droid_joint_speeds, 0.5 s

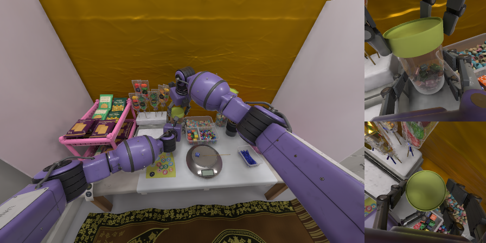R joints 116 37 -47 56 -121 80 12, 901 -11 562, 32 16 -93, 44 -90 -1, 86. L joints 95 43 -64 82 -13 -48 -94, 891 -8 476, 92 -18 -34, -19 -98 -1, 80. Torso joints 62. Camera 306 -5 973, 77 -5 -64, -6 -100 0

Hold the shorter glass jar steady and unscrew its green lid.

[0.03, 0.01, 0.03, -0.19, 0.27, -0.03, -0.87, 0.45, 0.00, 0.00, 0.00, 0.00, 0.00, 0.00, 0.00, 0.45, 0.000]
